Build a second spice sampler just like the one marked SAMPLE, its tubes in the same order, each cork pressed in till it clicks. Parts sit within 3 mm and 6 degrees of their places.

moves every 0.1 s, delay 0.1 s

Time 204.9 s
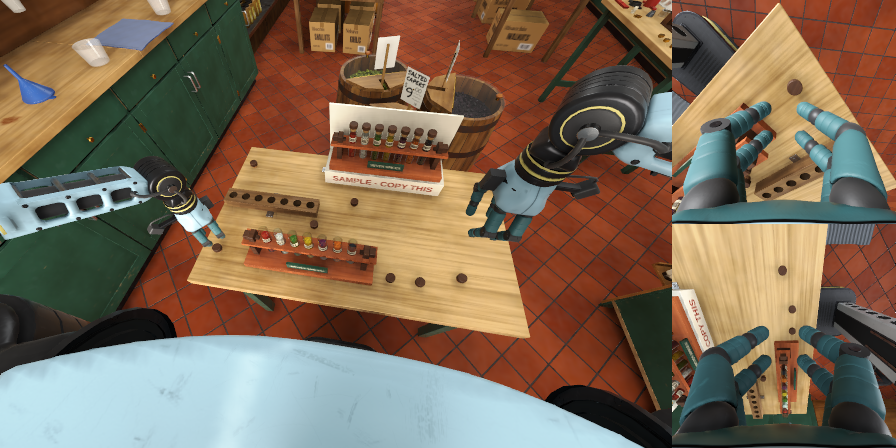C560 R566595306500600500482500402030t519477631i519523631m481523631r481477631e620535252 L412646327500600499434501575025t519521631i519479631m481479631r481521631e377555271 E509559

L485528499501486501500
L493521499501491501500
L498513499e503500509
L500507499
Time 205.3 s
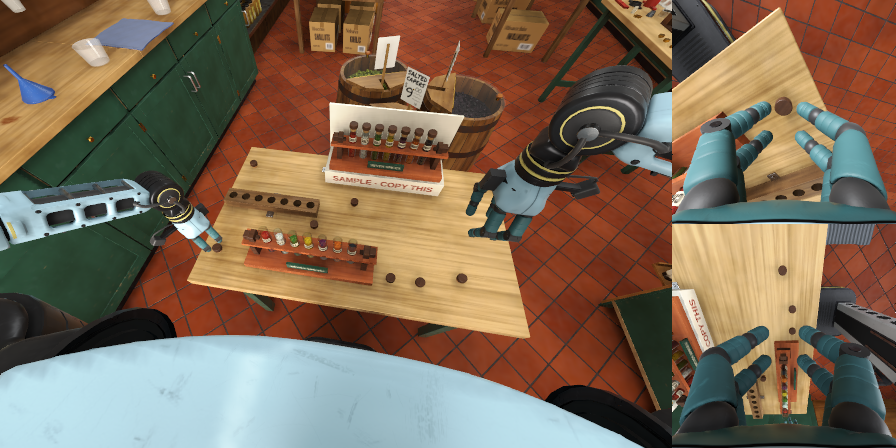C560 R566595306500600500482500402030t519477631i519523631m481523631r481477631e620535252 L407655327500600499423501563025t519521631i519479631m481479631r481521631e378556272 E509559

L500503499
hold
hold
hold
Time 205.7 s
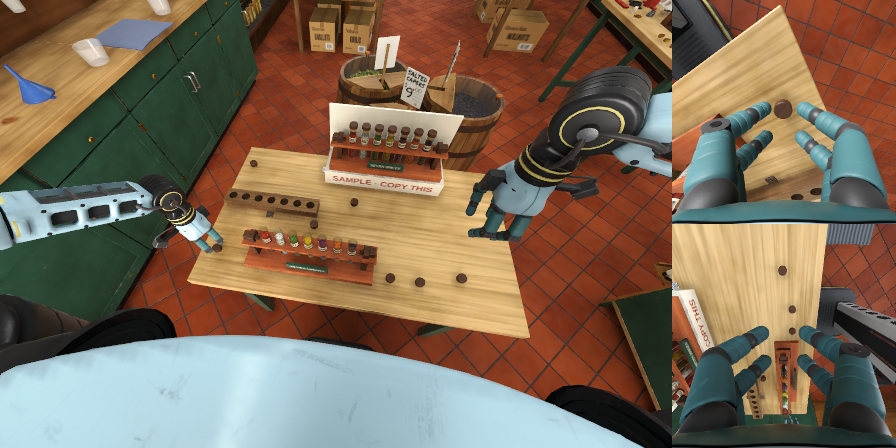C560 R566595306500600500482500402030t519477631i519523631m481523631r481477631e620535252 L407657327500600500422500563025t519521631i519479631m481479631r481521631e378556273 E509559

hold
hold
L501499500
L502499500
hold
L501499499
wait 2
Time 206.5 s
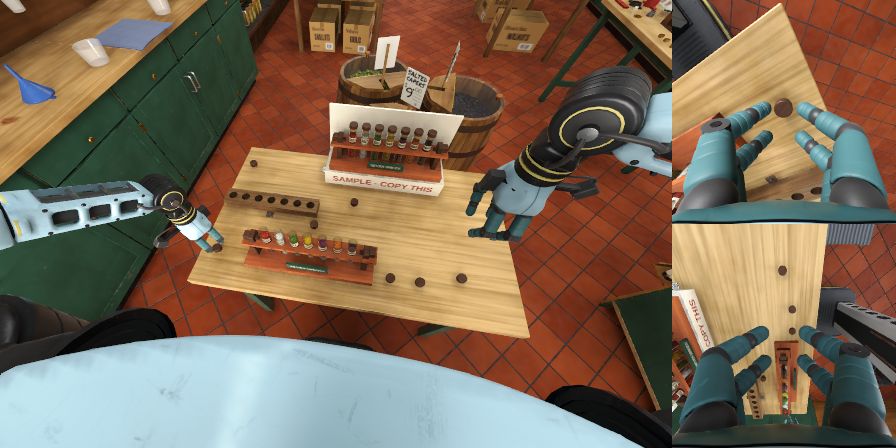C560 R566595306500600500482500402030t519477631i519523631m481523631r481477631e620535252 L407657328500600500422500563025t519521631i519479631m481479631r481521631e378556274 E509559

L501506498t500496500i500505500m500505500r500495500
L501513498501501500500
L501520498t500496500i500506500m500505500r500495500
L501522498t500496500i500506500m500505500r500494500
L501520499t500496500i500505500m500505500r500495500
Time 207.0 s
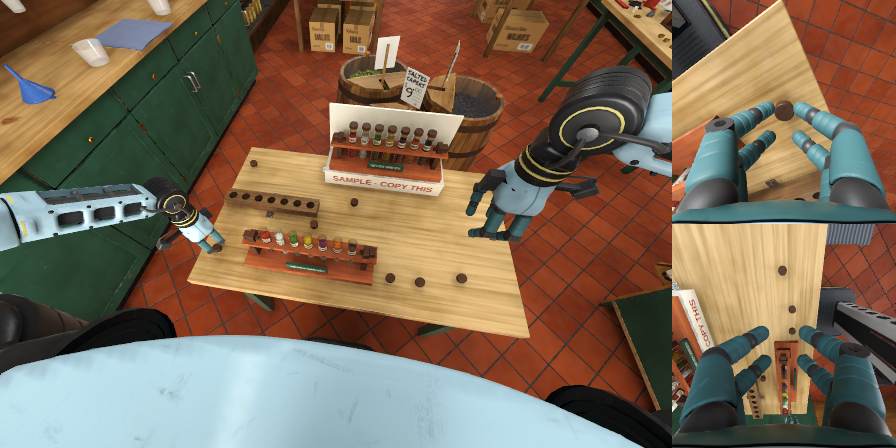C560 R566595306500600500482500402030t519477631i519523631m481523631r481477631e620535252 L408660327500600500423500563018t519517631i519483631m481483631r481517631e379557275 E509559

L500516499t500496500i500506500m500505500r500495500
L500511499t500496500i500506500m500505500r500494500
L500507498t500496500i500506500m500505500r500495500
Lt500496500i500506500m500505500r500494500
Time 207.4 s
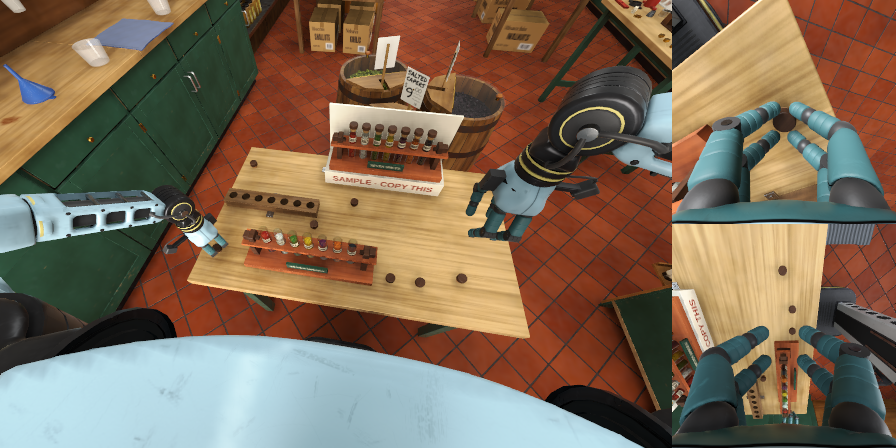C560 R566595306500600500482500402030t519477631i519523631m481523631r481477631e620535252 L408666327500600500423500564007t519512631i519490631m481489631r481511631e380559278 E509559

Lt500496500m500505500r500495500
Lt500496500m500505500
Lt500495500
Lt500496498i500509496m500508496r500491496
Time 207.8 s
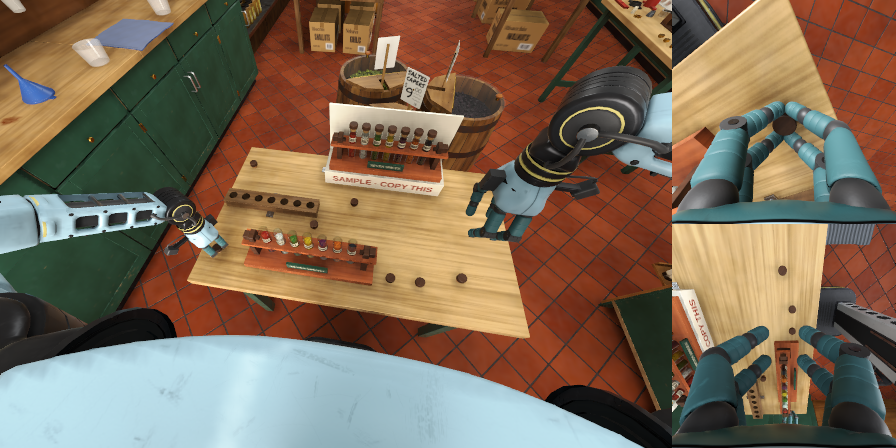C560 R566595306500600500482500402030t519477631i519523631m481523631r481477631e620535252 L408667327500600500423500564000t519508631i519494632m481493632r481507632e381559278 E509559

Lt500488494i500520489m500520489r500479489
Lt500481489i500530480m500530480r500469480
Lt500480488i500531479m500531479r500468478
hold
